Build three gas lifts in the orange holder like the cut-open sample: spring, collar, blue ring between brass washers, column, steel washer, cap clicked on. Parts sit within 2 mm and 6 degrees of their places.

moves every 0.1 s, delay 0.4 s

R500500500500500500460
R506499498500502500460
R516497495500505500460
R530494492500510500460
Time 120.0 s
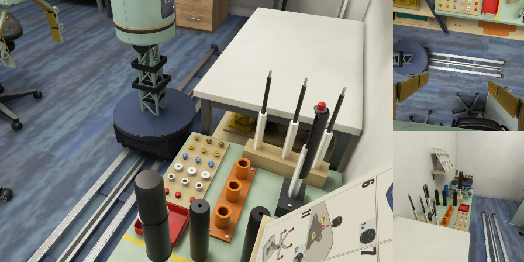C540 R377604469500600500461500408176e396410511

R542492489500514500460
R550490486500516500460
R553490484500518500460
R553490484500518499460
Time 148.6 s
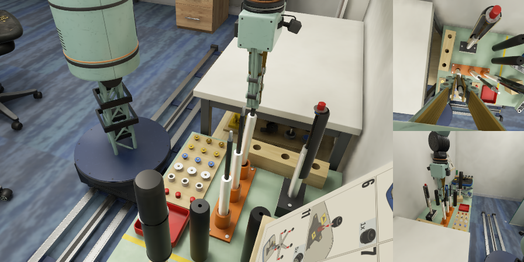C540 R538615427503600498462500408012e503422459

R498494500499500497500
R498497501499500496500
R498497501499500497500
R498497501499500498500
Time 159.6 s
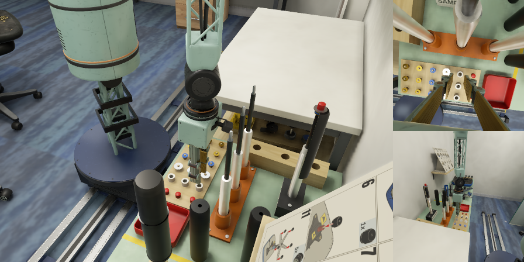C540 R501676413498600502461501408036e497473419

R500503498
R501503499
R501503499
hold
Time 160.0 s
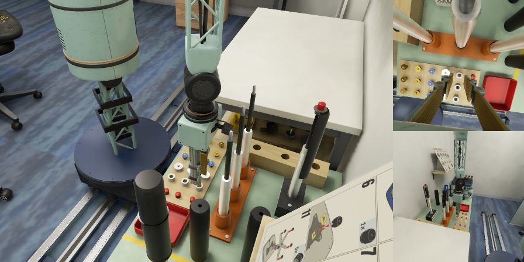C540 R501677412499600502461501408036e497474418

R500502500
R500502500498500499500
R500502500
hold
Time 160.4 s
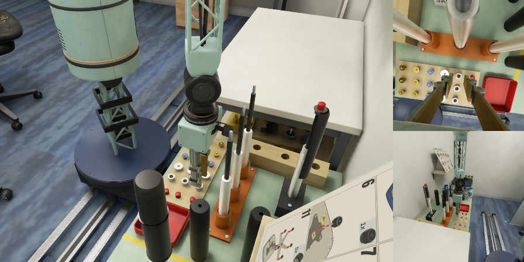C540 R501678412499600502462501408036e497476418

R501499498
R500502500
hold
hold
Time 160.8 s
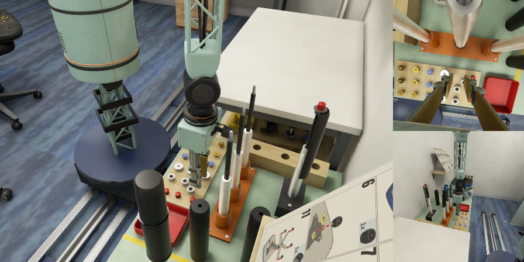C540 R501678412499600501462501408036e497476419

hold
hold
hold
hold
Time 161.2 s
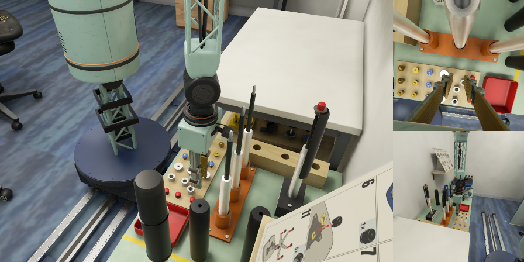C540 R501679412499600501462501408036e497477418

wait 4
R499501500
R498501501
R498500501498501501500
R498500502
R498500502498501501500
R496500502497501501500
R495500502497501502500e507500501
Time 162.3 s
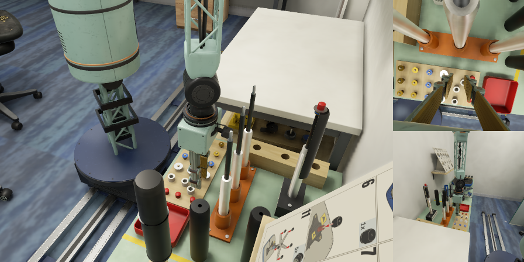C540 R501679412499600501461501408036e497477418

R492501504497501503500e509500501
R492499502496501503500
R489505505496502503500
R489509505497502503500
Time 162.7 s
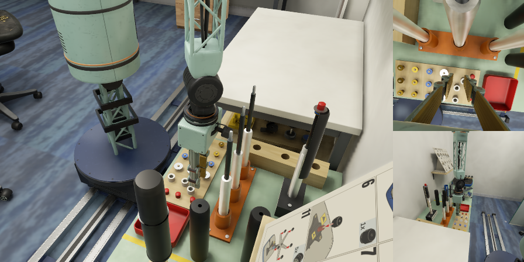C540 R499679413496600501460499408036e498477420

R489503506497502502500
R491501505498502501500
R493500503500502500500
R492501504
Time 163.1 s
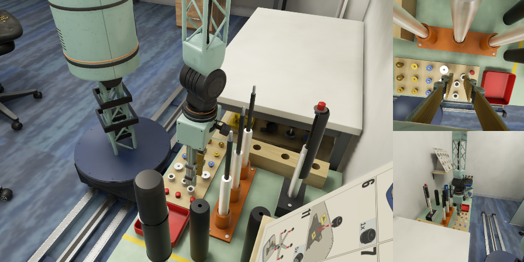C540 R497679413493600498459495409036e500477420

R492501503500501499500
R493501503500502498500
R495501503501502497500
R496501502502501497500
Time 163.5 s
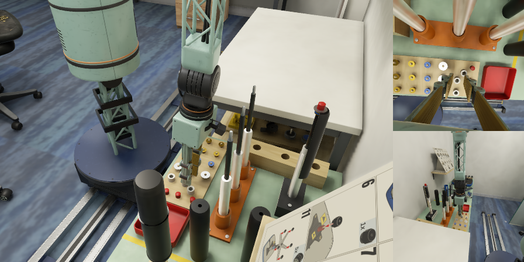C540 R493679415492600497456493410036e499477419

R497501502502500497500
R498500501502500497500
R498500500502501497500
R498500500
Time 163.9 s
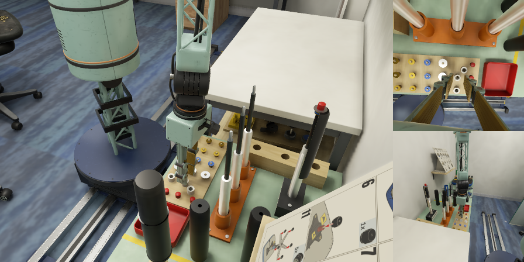C540 R491680416495600497454495411036e496477417

R499500500500500498500
hold
hold
hold
